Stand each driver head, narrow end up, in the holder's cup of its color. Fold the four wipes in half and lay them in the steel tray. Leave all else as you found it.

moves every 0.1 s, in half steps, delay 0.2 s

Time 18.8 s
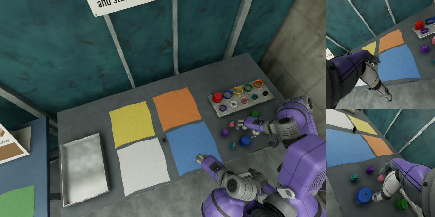C562 R594724327499600501425499566063t515507625i523586626m507586625r490540566e661709359 L538703283500600500560500420096t515512623i521394624m504394625r487393622e522706218

R503530492
R500516498
R500506500
hold
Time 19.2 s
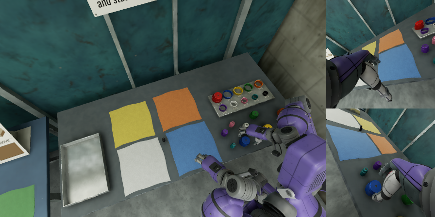C562 R596731323500600500424500566063t515507625i523586626m507586625r490540566e661711359 L538703283500600500560500420096t515512623i521394624m504394625r487393622e522706218

hold
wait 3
R498500502
hold
hold
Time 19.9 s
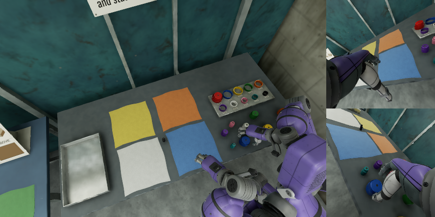C562 R596731323500600500425500566063t515507625i523586626m507586625r490540566e661711359 L538703283500600500560500420096t515512623i521394624m504394625r487393622e522706218

hold
R500506500
R500512500
R500518500e508502501
R500522500e514498501
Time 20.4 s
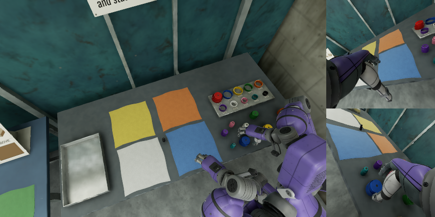C562 R596732323500600500425500566063t515507625i523586626m507586625r490540566e661712360 L538703283500600500560500420096t515512623i521394624m504394625r487393622e522706218

R500520500e514494499
R500514500e512494499
R500506500e508498501
Re504498500
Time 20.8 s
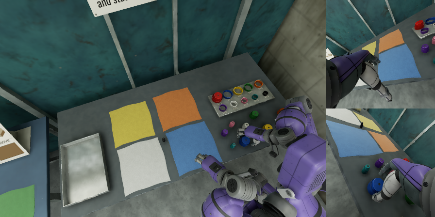C562 R596736323500600500425500566063t515507625i523586626m507586625r490540566e664711360 L538703283500600500560500420096t515512623i521394624m504394625r487393622e522706218

hold
hold
Rt500502500i500498500m500497500
Rt500504500i500496500m500495500
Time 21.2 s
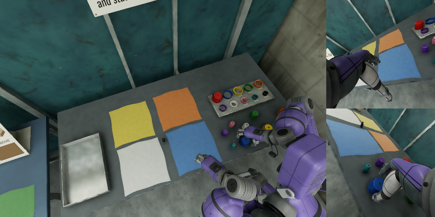C562 R596736323500600500425500566063t515507625i523586626m507586625r490540566e664711360 L538703283500600500560500420096t515512623i521394624m504394625r487393622e522706218

Ri500496500m500495500
Rt500504500i500496500m500495500
Rt500504500i500495500m500495500
Rt500504500i500495500m500495500
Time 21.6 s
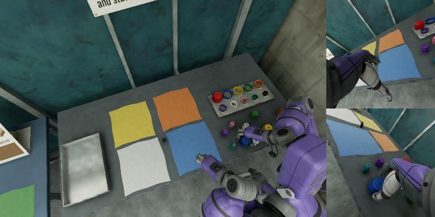C562 R596736323500600500425500566055t515511625i523582626m506581625r490540566e664711360 L538703283500600500560500420096t515512623i521394624m504394625r487393622e522706218

Rt500504500i500495500m500495500
Rt500504500i500495500m500495500
Rt500504500i500495500m500495500
Rt500504500i500494500m500495500
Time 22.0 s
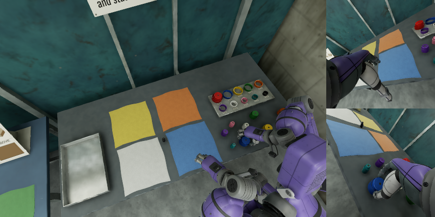C562 R596736323500600500425500566044t515515625i523576626m506575625r490540566e664711360 L538703283500600500560500420096t515512623i521394624m504394625r487393622e522706218

Rt500499500i500494500m500495500
Rt500499500i500494500m500500499
Rt500505499i500498499m500498499
Rt501517497i500496498m500495498r500501498
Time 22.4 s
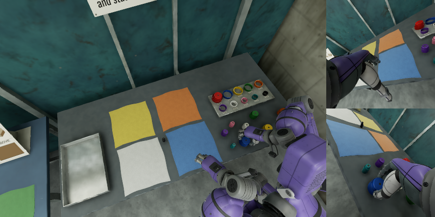C562 R596736323500600500425500566041t515514625i524570626m506571626r490540566e664711360 L538703283500600500560500420096t515512623i521394624m504394625r487393622e522706218

Rt501521496i499494498m500492498r500500497
Rt501516497i499494499m500493498
Rt501517497i499493499m499491497r500500497
Rr500500497
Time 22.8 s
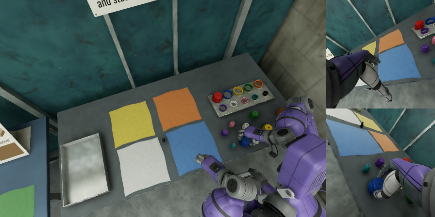C562 R596736323500600500424500566038t515517624i524570625m507571625r490540563e664711360 L538703283500600500560500420096t515512623i521394624m504394625r487393622e522706218

hold
Rr500500497
hold
hold
R500490500r500501498
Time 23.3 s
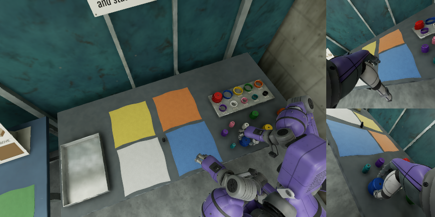C562 R596736323500600500425500566038t515517624i524570625m506571625r490540559e664711360 L538703283500600500560500420096t515512623i521394624m504394625r487393622e522706218

R500476500
R500458500t502518497i499492498m500490497r500501498
R500446504t502517497i499493498m500491497r500501499
R497436518t502519497i499492498m500490497r500501499
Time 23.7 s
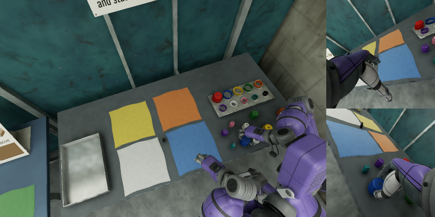C562 R596733323500600500425500566038t515517624i524570625m506571625r490541557e664709359 L538703283500600500560500420096t515512623i521394624m504394625r487393622e522706218

R494436536500502500500t502521496i499491498m500488496r500502499
R492456559500508500500t502523495i499489497m500487495
R489480577500514500500t502523495
R490496587500516500500
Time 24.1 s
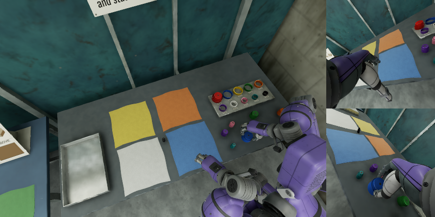C562 R595721328500600500425500566038t515518624i524570625m506572625r490543556e665705358 L538703283500600500560500420096t515512623i521394624m504394625r487393622e522706218

R490498585502514500500
R490500585502514500500
R488500585502514500500
R488500585500514500500e508508503
